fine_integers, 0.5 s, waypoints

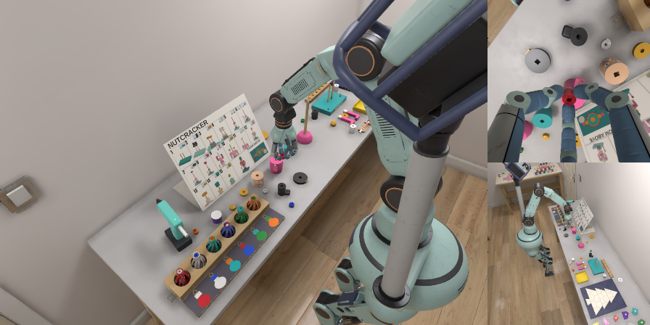R 422 -53 146, 0 -1 -100, 95 32 -1, 17, tips 0 -16 146, 14 8 146, -16 9 147. Base. Camera -55 686 970, 49 -53 -70, -77 -63 -6
42168,-5318,14575,18339,25448,-170,1701,0,-1569,14641,1375,785,14632,-1571,878,14657,0,0,0

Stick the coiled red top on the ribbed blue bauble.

41822,12730,13774,18375,25500,-66,258,0,-1361,14550,1040,624,14463,-1272,712,14532,5,-23,0
